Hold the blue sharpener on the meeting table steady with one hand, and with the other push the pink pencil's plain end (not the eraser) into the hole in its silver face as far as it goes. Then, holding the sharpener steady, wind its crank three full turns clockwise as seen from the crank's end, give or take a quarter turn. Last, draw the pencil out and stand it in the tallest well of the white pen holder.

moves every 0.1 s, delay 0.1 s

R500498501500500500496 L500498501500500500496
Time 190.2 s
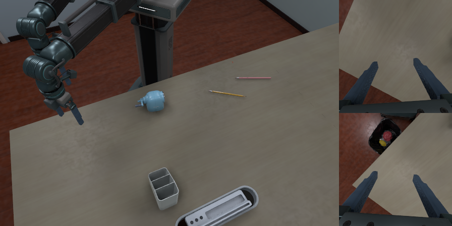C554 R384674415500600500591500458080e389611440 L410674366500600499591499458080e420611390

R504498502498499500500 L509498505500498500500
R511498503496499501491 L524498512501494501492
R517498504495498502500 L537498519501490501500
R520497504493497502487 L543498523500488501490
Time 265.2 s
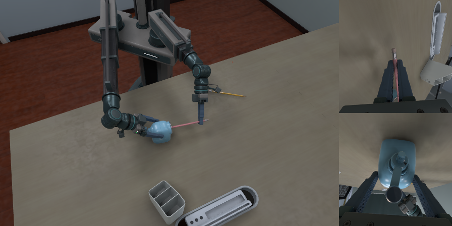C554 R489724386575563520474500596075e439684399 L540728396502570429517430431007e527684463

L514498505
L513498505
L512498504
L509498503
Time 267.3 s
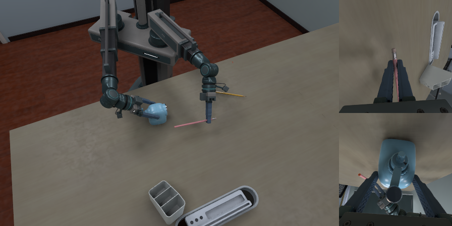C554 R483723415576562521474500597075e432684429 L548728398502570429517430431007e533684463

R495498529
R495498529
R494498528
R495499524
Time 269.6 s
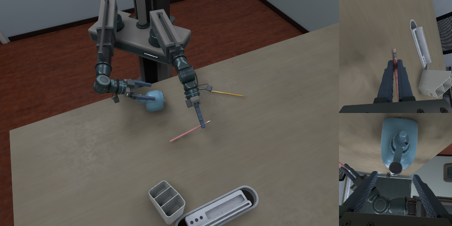C554 R475710431588542521477500597080e417684444 L539719384537555425491422438007e508684454

R452493482501509497500 L486477481498497482500
R450497483500510499500 L482476480498497481500
R451499485500510500500 L479476479499497481500
R456499489500509500500 L475477478500497482500
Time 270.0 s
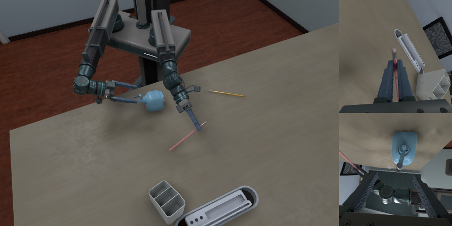C554 R454708423592538508491500600080e397684444 L532710375554541426472426439007e494684445

R461499491500507500500 L472477478501497482500
R468499494500506500500 L470477478502497481500
R474499496500505500500 L469478478503497481500
R485499498 L469478479504496482500
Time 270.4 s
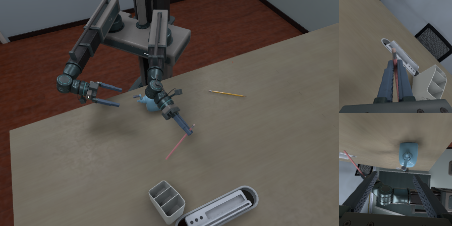C554 R438708419593538498502500600080e385684445 L519701364566526430456438435007e477684432

L469477480504496482500
L472476482503496483500
L475475483503495483500
L477473482503495483500
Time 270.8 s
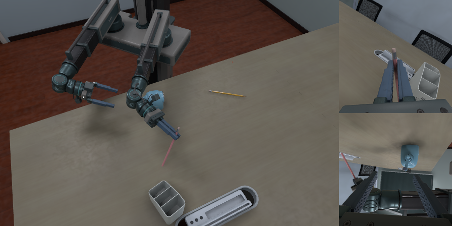C554 R436708418592538497503500600080e384684445 L506691355576511436446455429007e462684419

L480472482502495483500
L483470483502494482500
L485469483502494482500
L488468481501494483500
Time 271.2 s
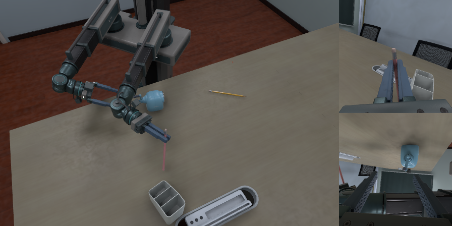C554 R436708418592538497503500600080e384684445 L498680347582493443443473422007e452684406

L489467479500494483500
L490467475500495482500
L490467470500495483500
L488470462500496484500
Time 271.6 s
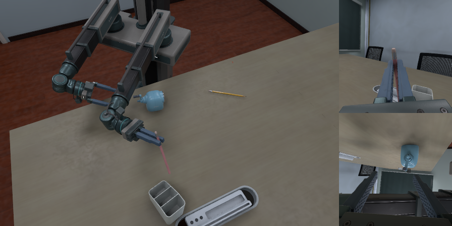C554 R436708419592538497503500600080e384684445 L493667336582472450445488417007e448684390

L485476457500497487500
L485484459501499491500
L485492465
L487496473501501498500
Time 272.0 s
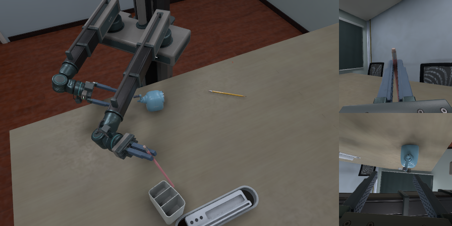C554 R436708418592538497503500600080e384684445 L487659318578459452447498415007e443684371

L490498480
L495499490501501500500
L498499498
hold
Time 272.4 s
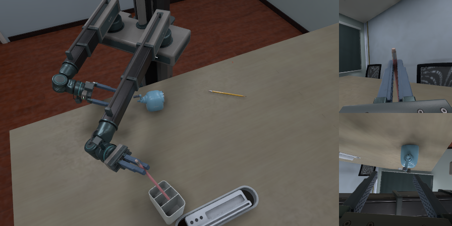C554 R436708418592538497503500600080e384684445 L483659310577459451446500416007e441684366

hold
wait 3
R499498502 L500497501
hold
hold
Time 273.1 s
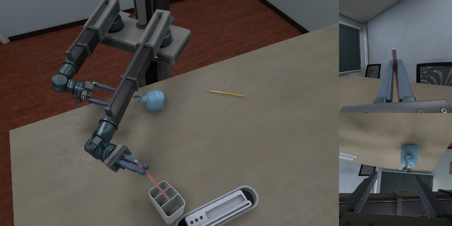C554 R436708419593538497503500600080e384684446 L483659310577459451446500416007e441684366

hold
L505499497
L511501492501500501500
L516507489502500504500
L518513489504500507500
